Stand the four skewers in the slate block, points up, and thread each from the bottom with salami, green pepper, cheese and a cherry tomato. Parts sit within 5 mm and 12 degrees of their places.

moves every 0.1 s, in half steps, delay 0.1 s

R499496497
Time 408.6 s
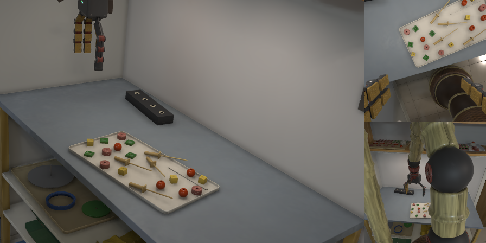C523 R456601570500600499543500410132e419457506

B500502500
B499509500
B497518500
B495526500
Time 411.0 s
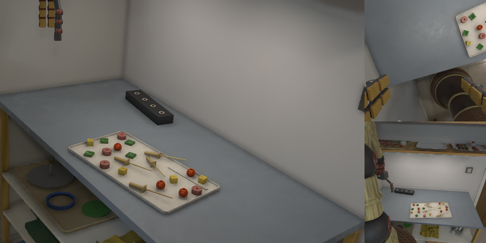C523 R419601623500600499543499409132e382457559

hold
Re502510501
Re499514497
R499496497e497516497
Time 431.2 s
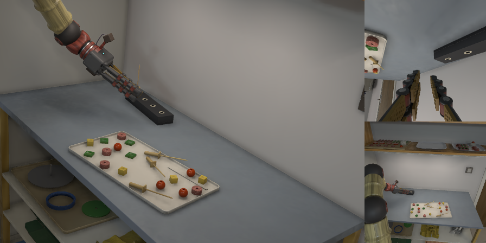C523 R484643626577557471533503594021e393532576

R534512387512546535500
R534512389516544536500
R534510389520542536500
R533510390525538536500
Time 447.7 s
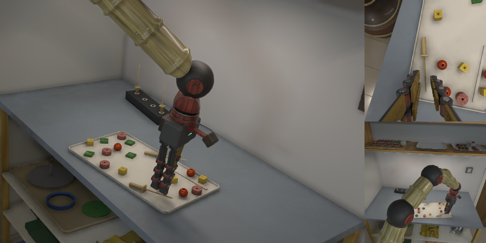C523 R511658523485599508550500586018e435530512

R497526501
R497510501
hold
hold
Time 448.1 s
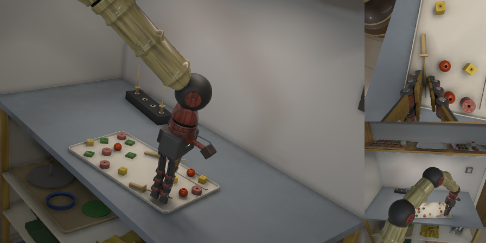C523 R511663523486599508550500586012e436531513

R497498501500500500488
hold
hold
hold
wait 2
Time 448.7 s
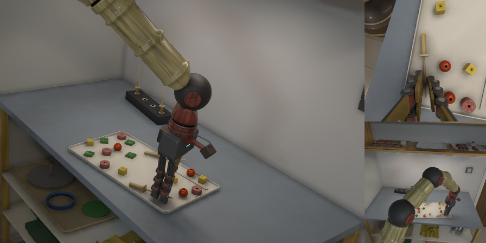C523 R510663523486599508551500586005e436531513

hold
hold
hold
hold
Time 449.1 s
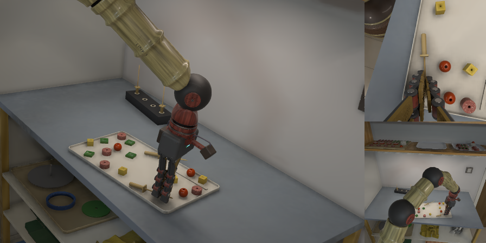C523 R510663523486599508550500586002e436531513

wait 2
R497488501
R497476501
R499458504
R497446507
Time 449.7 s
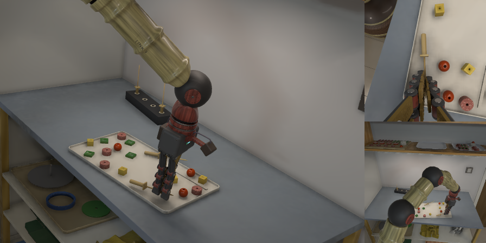C523 R511659523486599508551500586002e434529513

R497442518
R496446526
R497460525
R496474516
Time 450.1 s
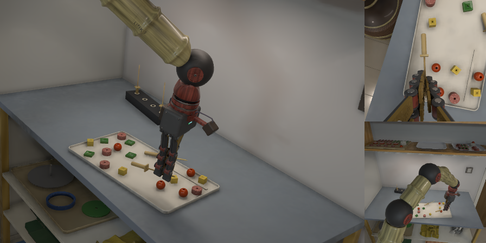C523 R510649527486599508550500586002e431524515

R497486507
hold
hold
R498498499
hold
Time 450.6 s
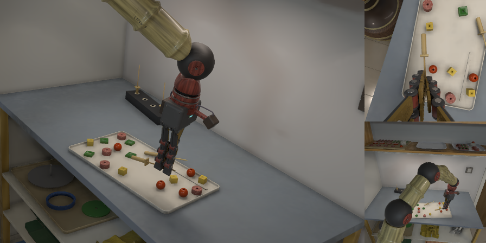C523 R510648528486599508550500586002e430524515

hold
hold
R498496499
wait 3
R495496507496500500500
R492494514492500499500
R488490525486500499500
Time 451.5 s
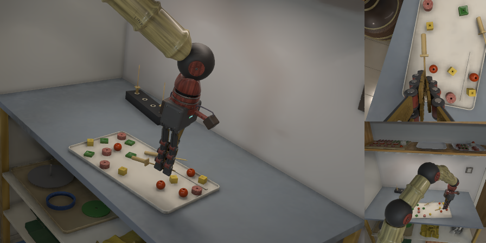C523 R510648529485599506551502586002e430524516

R481486536479498498500
R476484549470496499500
R473482558465496497500
R471480562464496492500
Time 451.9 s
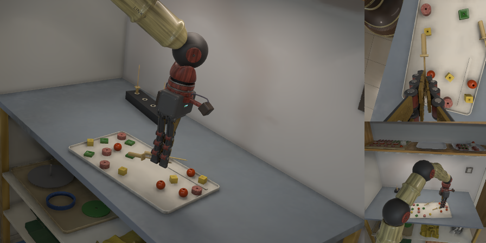C523 R506645537487598489549516586002e426522527

R471480562466494489500
R473480562467492487500
R476482561467490485500
R477484562469490481500
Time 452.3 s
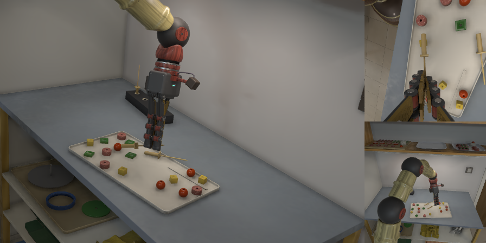C523 R501642551497593463547534581002e420522541

R477484562472488478500
R479484563475486475500
R482484562478486474500
R485486561481484473500
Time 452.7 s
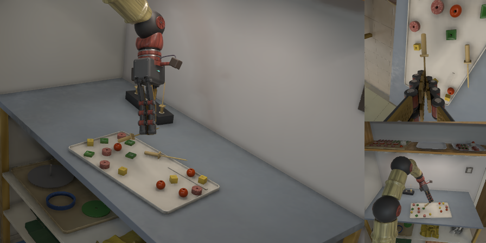C523 R497639565516582446546542578002e413522553

R486486563483482472500
R486486563486482471500
R487484564490480470500
R489486565492478471500
